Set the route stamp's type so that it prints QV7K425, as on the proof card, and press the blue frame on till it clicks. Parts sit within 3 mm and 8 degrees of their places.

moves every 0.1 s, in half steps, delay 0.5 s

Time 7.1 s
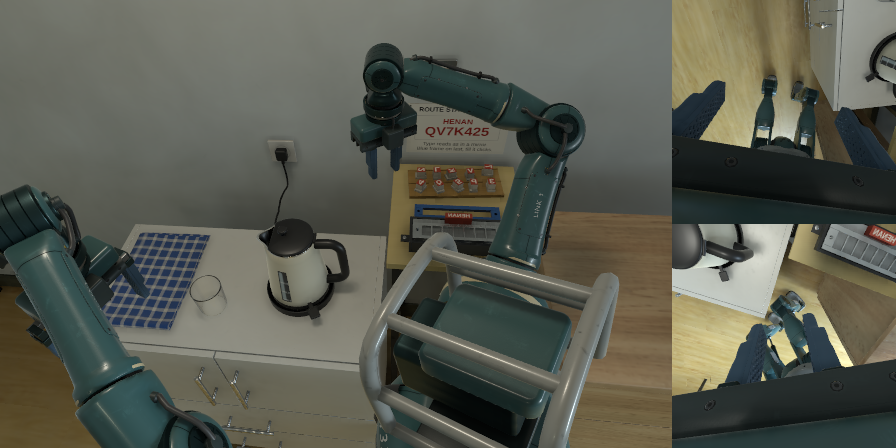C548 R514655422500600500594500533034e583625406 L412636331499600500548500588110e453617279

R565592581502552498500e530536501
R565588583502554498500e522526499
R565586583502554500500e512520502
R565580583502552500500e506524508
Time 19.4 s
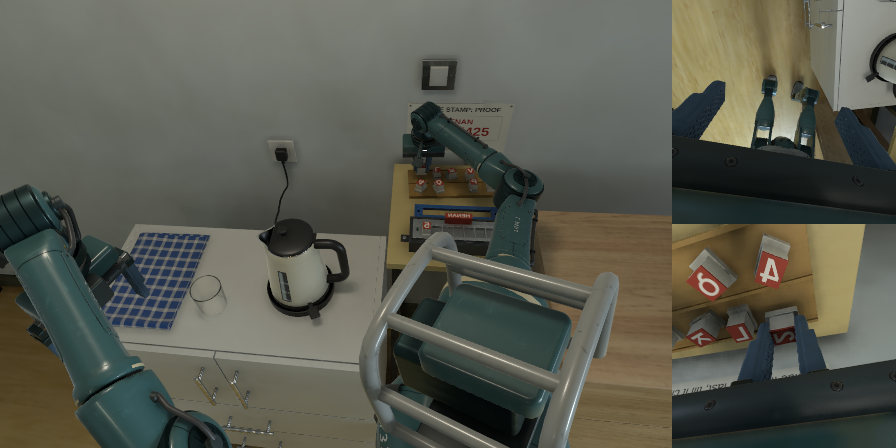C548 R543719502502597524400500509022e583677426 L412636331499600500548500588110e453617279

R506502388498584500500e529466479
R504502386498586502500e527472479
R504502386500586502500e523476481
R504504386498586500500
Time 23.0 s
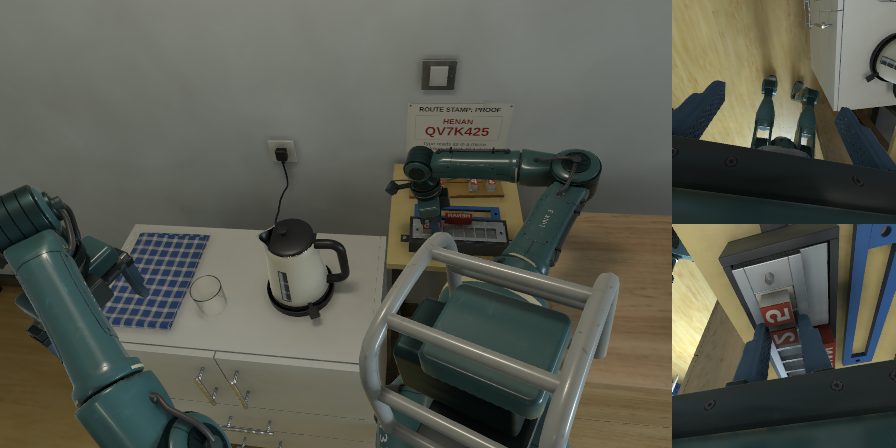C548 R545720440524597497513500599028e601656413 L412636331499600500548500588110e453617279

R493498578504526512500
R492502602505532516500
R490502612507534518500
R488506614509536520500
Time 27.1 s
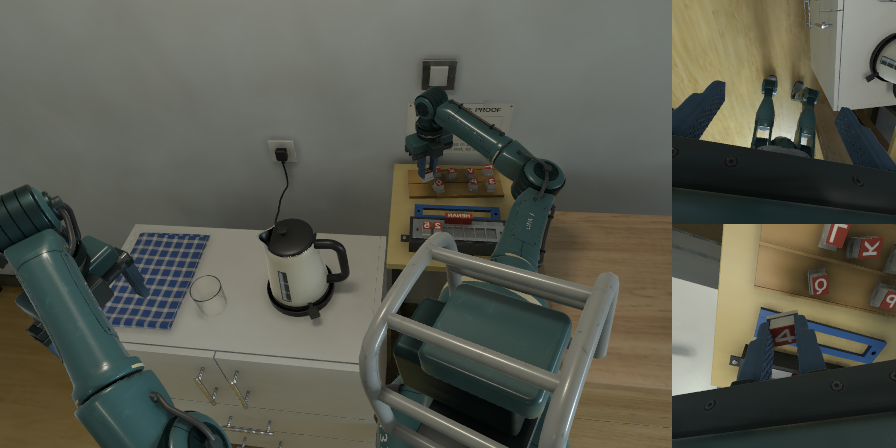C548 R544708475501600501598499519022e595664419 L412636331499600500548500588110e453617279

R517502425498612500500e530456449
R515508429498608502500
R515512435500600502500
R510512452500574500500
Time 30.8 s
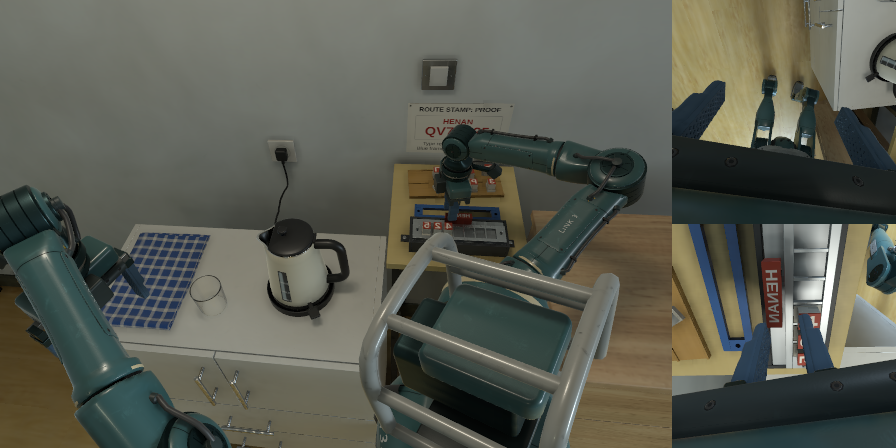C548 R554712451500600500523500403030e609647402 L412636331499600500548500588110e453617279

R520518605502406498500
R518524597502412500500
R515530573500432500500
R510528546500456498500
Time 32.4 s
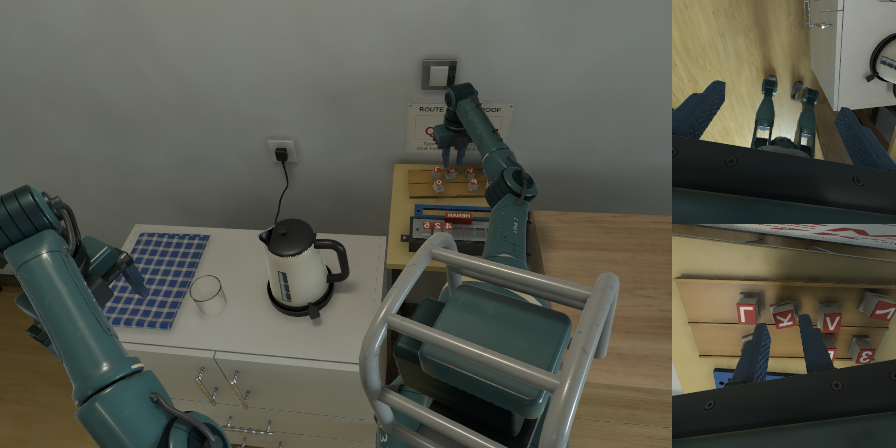C548 R564721499500600500598500520030e580678427 L412636331499600500548500588110e453617279

R500504500
hold
hold
R498500500500500500470
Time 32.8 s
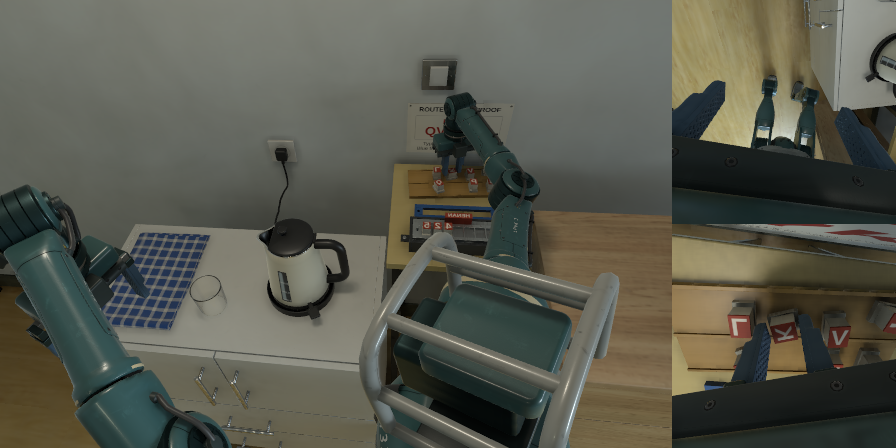C548 R564727500500600500598500521030e580679427 L412636331499600500548500588110e453617279

hold
hold
hold
hold
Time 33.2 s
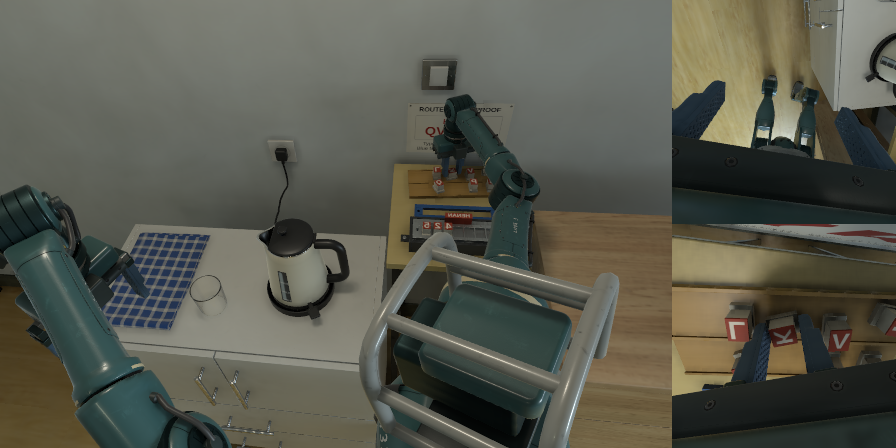C548 R564727500500600500598500521030e581679427 L412636331499600500548500588110e453617279

hold
R500470500
R500438498
R498420490500494500500
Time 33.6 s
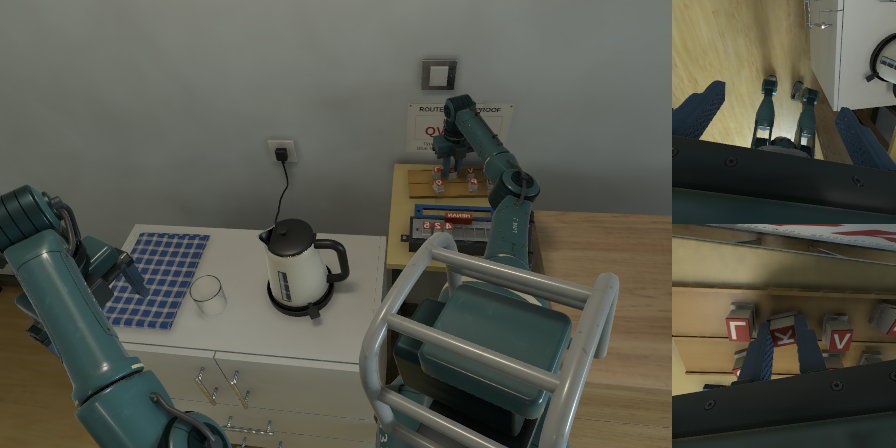C548 R564727500500600500598500521022e581679427 L412636331499600500548500588110e453617279

R499422478500486500500
R498442458500474500500
R495466436500462500500e584432461
R491484416500452500500e588420447
R490494400498444502500
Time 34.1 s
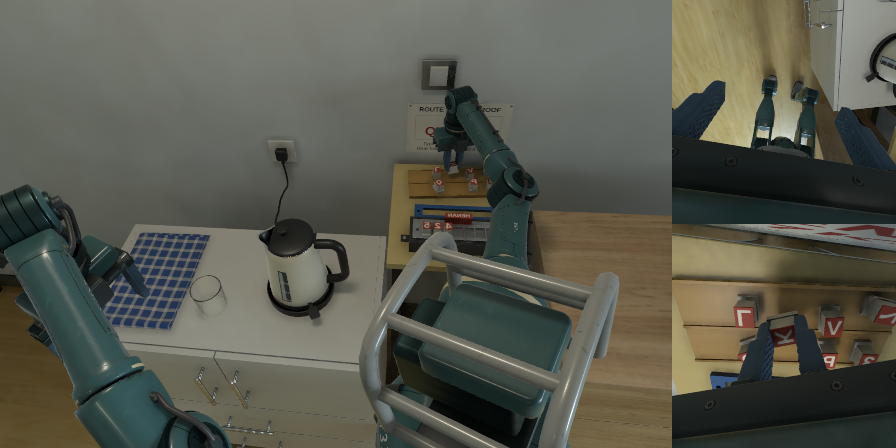C548 R564717499500600500597500523022e580677427 L412636331499600500548500588110e453617279

R488500389496438502500
R489504385496436502500
R489504385496436500500
R489502385498436500500
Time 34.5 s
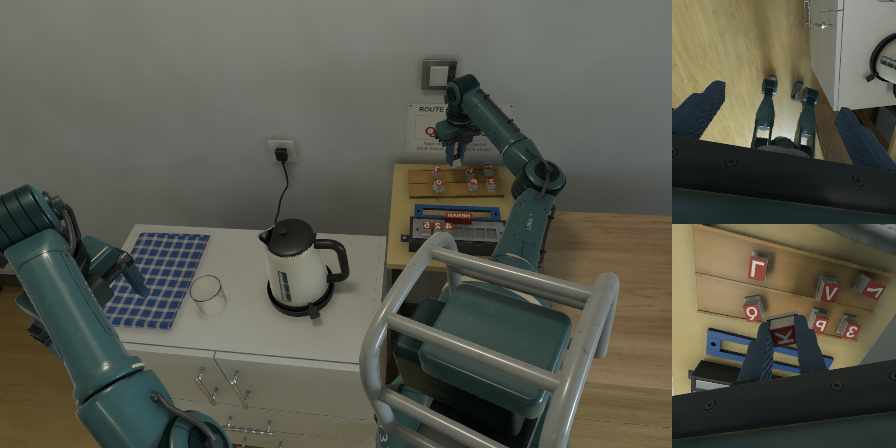C548 R563708487501600502589499546022e594665419 L412636331499600500548500588110e453617279

R488504387498436502500
R490510394498440502500
R491514412498448500500
R492514442498466500500
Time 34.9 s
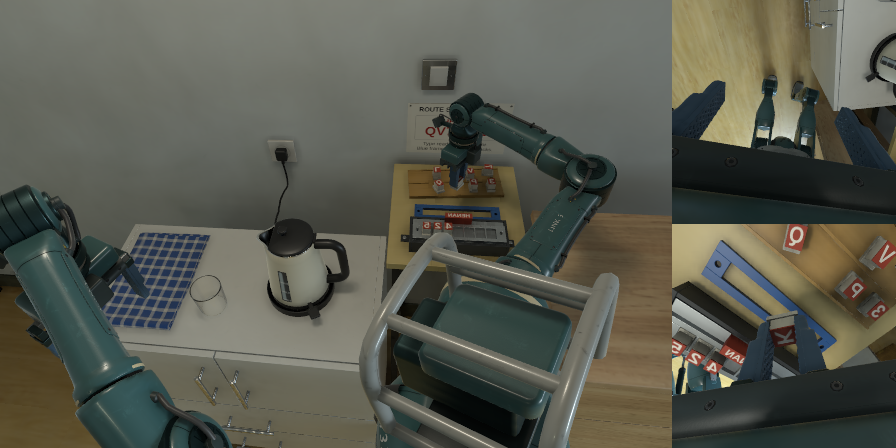C548 R560708464501600501559499580022e608654406 L412636331499600500548500588110e453617279

R495510470498482502500
R498506488
hold
hold
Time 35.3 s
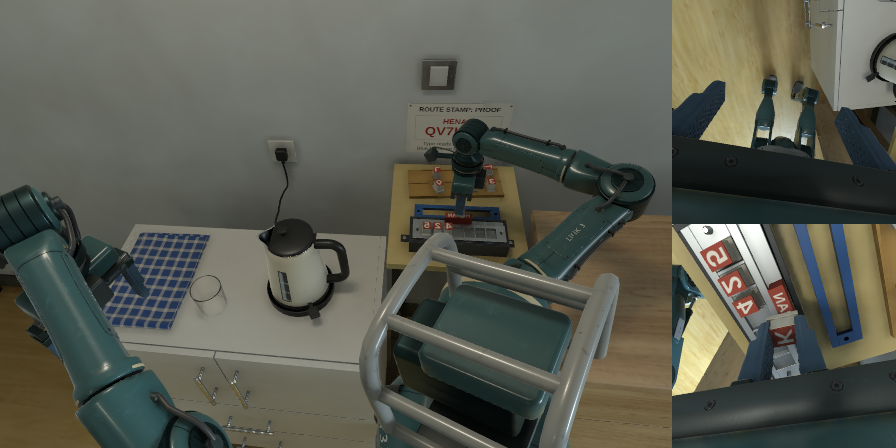C548 R558710442501600501521499598022e616651394 L412636331499600500548500588110e453617279

hold
R498510500500498500500
R498522500
R498526500
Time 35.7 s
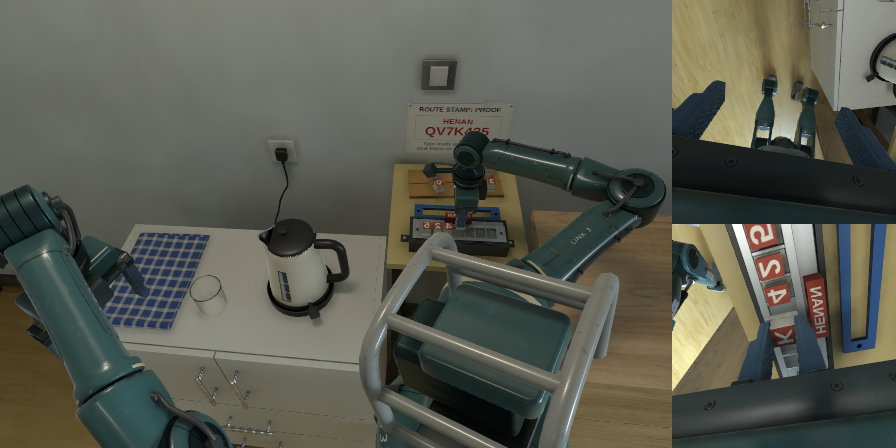C548 R558711438500600500513500599022e617651392 L412636331499600500548500588110e453617279

R500524500
R500520500
R500516500
R500514500
R500516500
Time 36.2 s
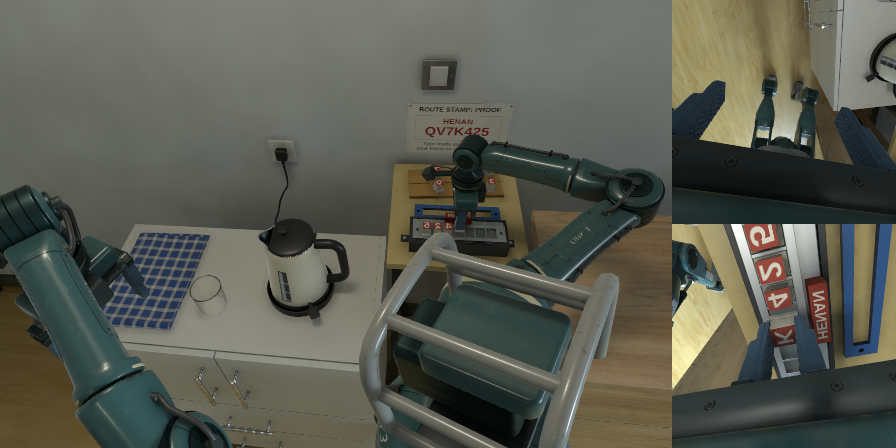C548 R558715438500600500513500599022e617652393 L412636331499600500548500588110e453617279

hold
hold
hold
R500502502500500500510
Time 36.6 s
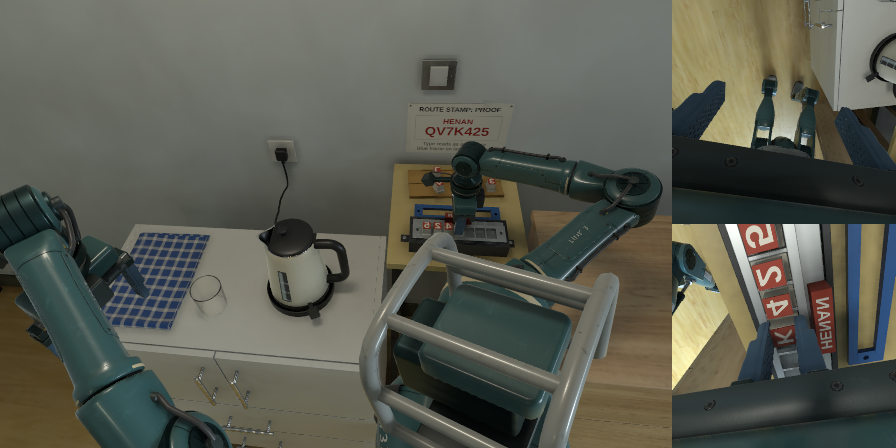C548 R557719438500600500512500599022e617652393 L412636331499600500548500588110e453617279

R500502502500500500506
hold
hold
hold
hold
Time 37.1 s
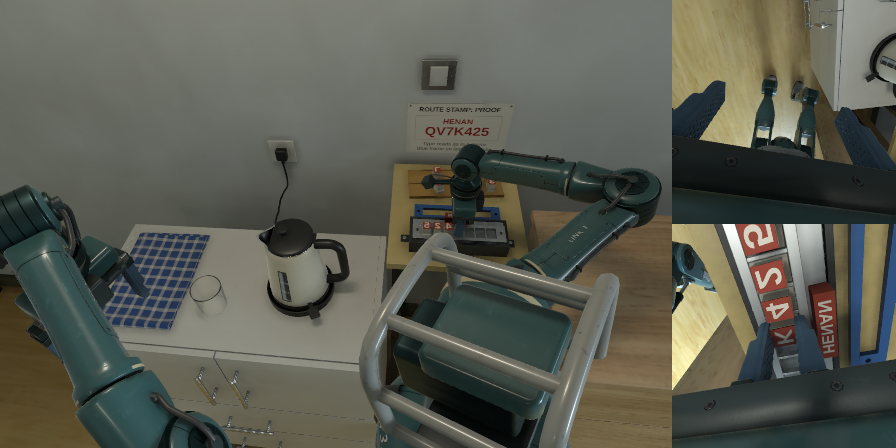C548 R557720438500600500512500599022e617652393 L412636331499600500548500588110e453617279

R500478500e502504498
R500458500e504504496
R502458502500502500500
R506472510500508500506
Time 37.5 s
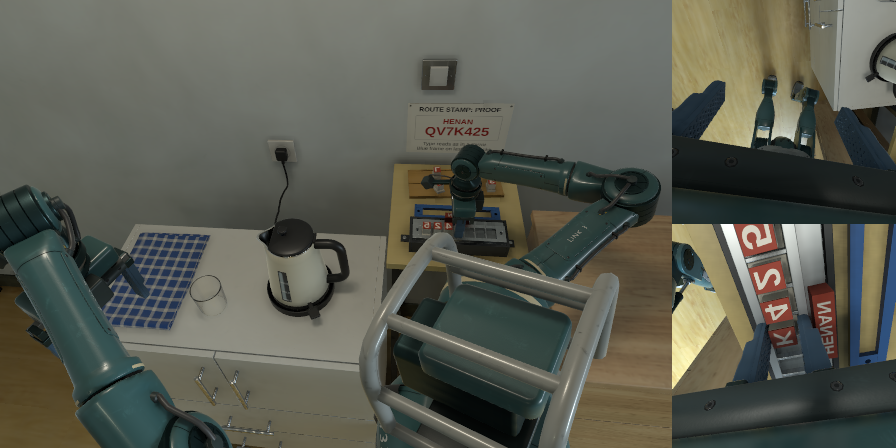C548 R557720438500600500512500599028e616652394 L412636331499600500548500588110e453617279

R519488535500528500500
R532496563500548502500
R543500584502562504500
R550502596504572504500
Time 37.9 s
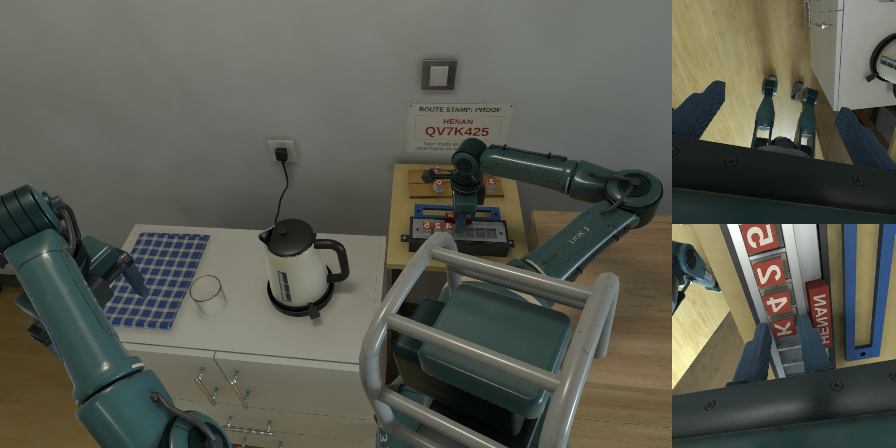C548 R558714438500600500513500599028e617652393 L412636331499600500548500588110e453617279

R552502600504576504500
R552500602506578504500
R552500602508578504500
R552500602508576502500
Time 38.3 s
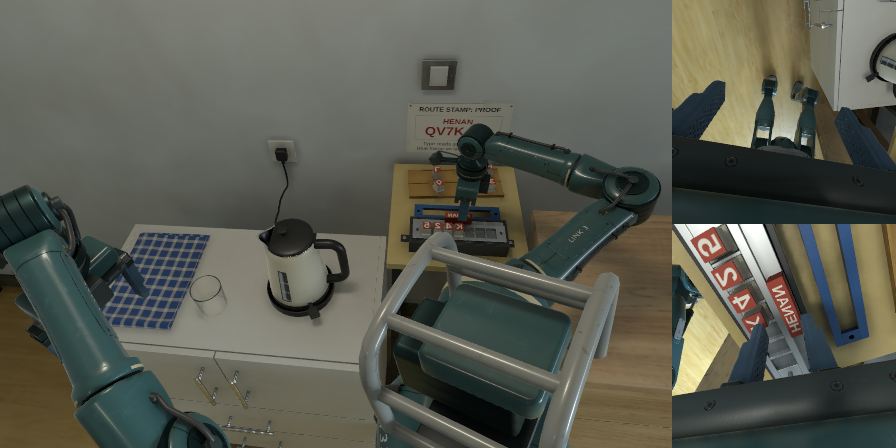C548 R563712450498600501542500591034e616652395 L412636331499600500548500588110e453617279

R550504602506576500500
R550508602506576500500
R548518598506572500500
R544526590504566498500
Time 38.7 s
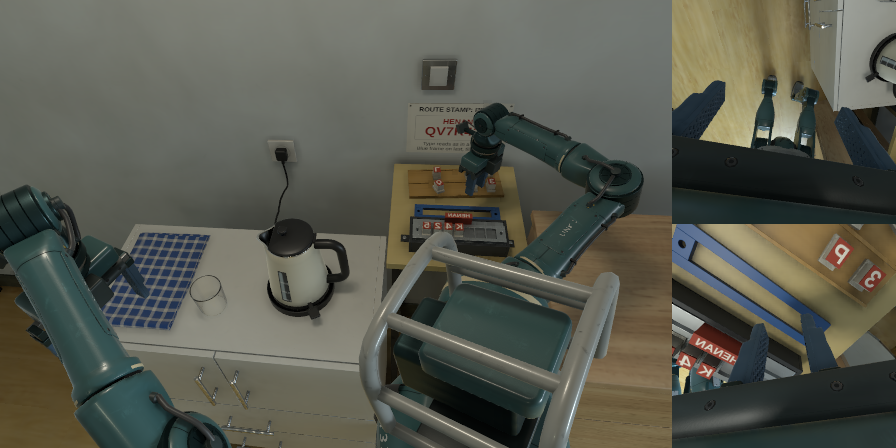C548 R575712471496600505584500555034e611653402 L412636331499600500548500588110e453617279

R532530563502550498500
R519526537502530498500
R509514516502514498500
hold
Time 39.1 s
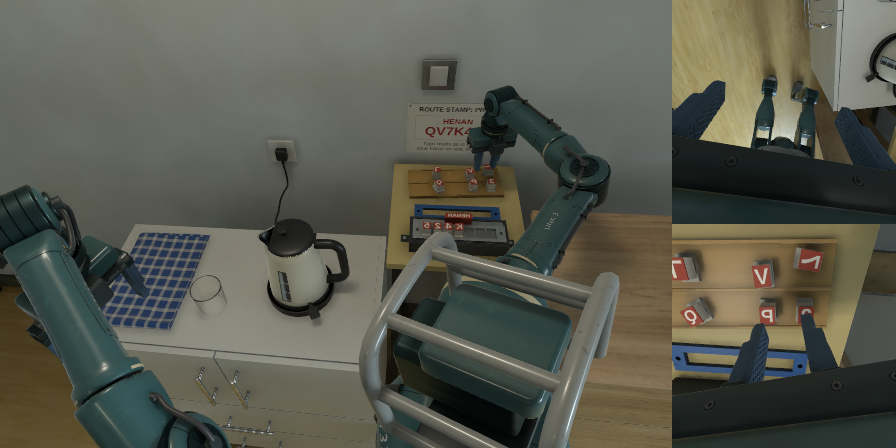C548 R585714492499600509600500504034e601659413 L412636331499600500548500588110e453617279

R500500502500500500500
hold
hold
R500516500500502500500
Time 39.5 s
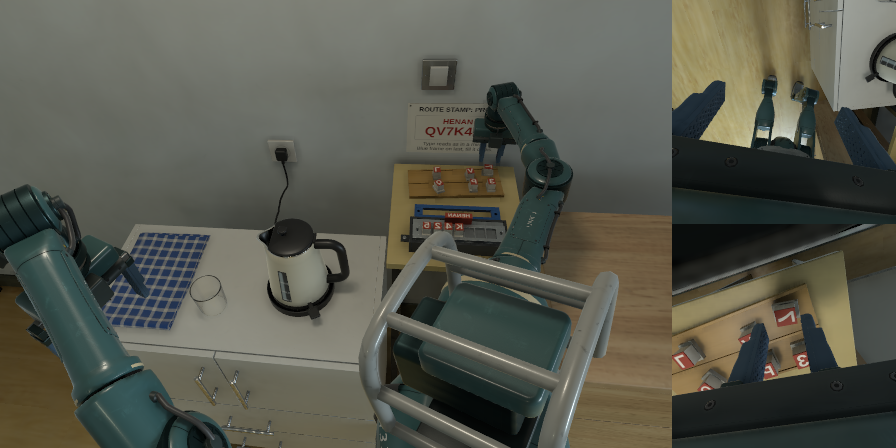C548 R590719501502600510598500478034e592667421 L412636331499600500548500588110e453617279

R502530500
R500538500
R500534500
R500524500
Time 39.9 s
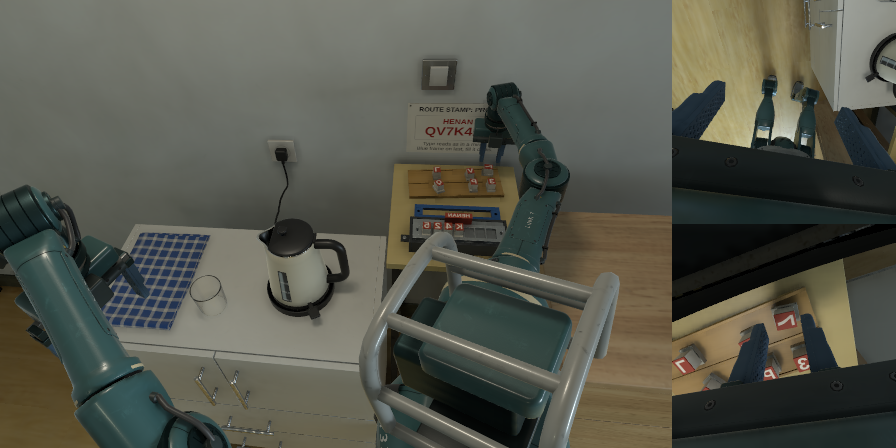C548 R590719501502600510598500478034e592668421 L412636331499600500548500588110e453617279

R500514500
hold
hold
hold
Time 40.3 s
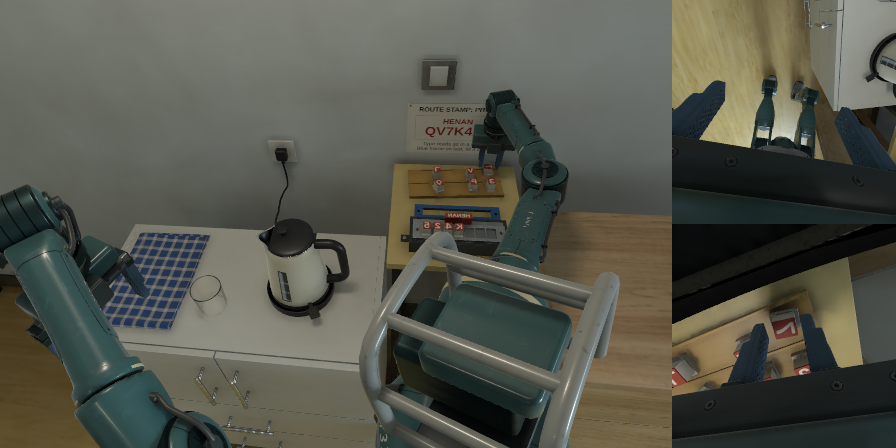C548 R590725501502600510597500477034e592668421 L412636331499600500548500588110e453617279

R500500500500500500466
hold
hold
hold
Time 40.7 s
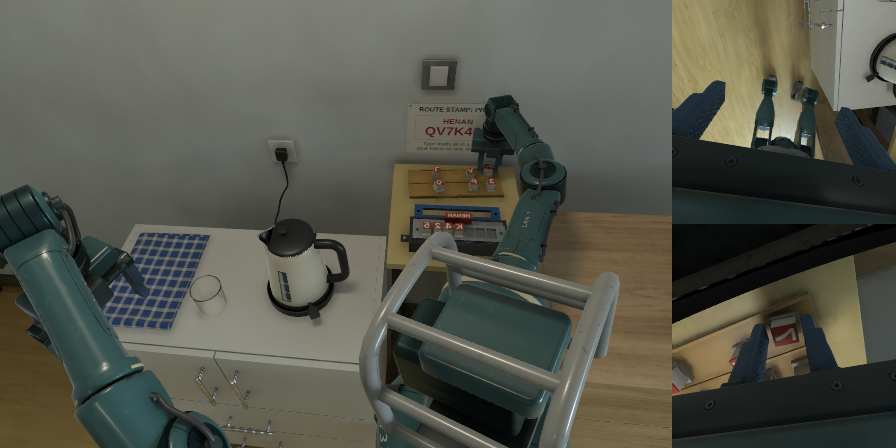C548 R590727501502600509597500477034e592668421 L412636331499600500548500588110e453617279

hold
hold
hold
hold
R500470500
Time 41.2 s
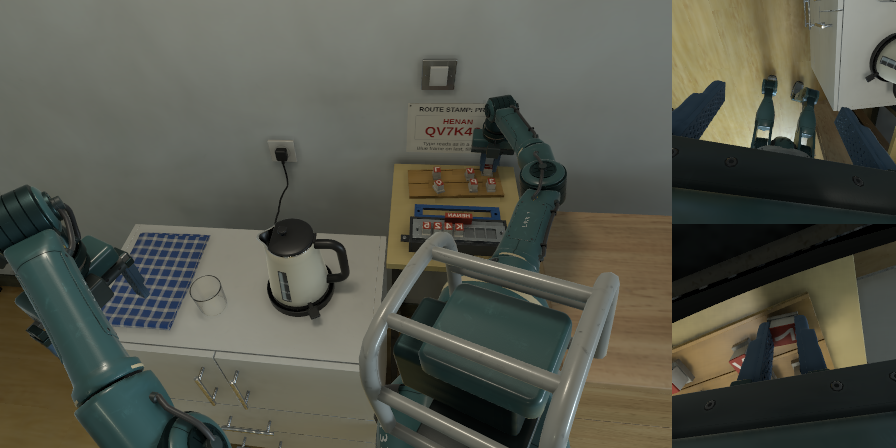C548 R590727501502600509597500477022e592668421 L412636331499600500548500588110e453617279

R500438498
R496420488500492500500
R489422476500480500500
R478440451500460500500
R469464425500442500500
R462486402498428502500
R456498388498420502500
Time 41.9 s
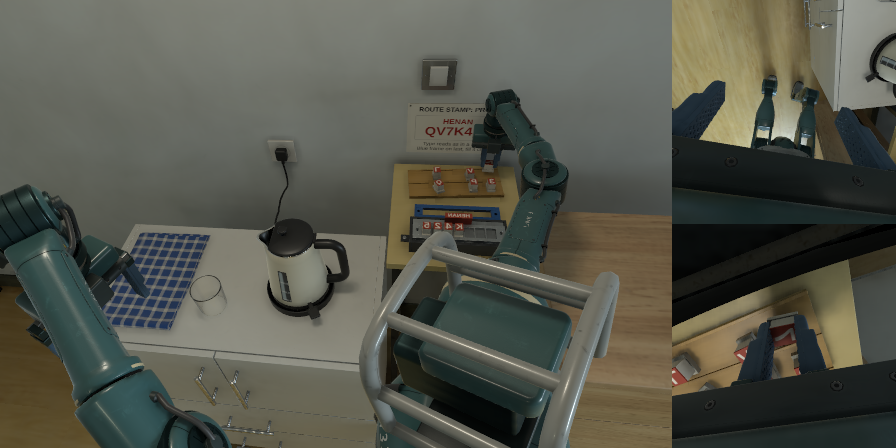C548 R590719501502600510597500477022e593666420 L412636331499600500548500588110e453617279

R453502382498414502500
R453502382498412502500e551494432
R451502382496410500500e542502440
R451502382496410500500
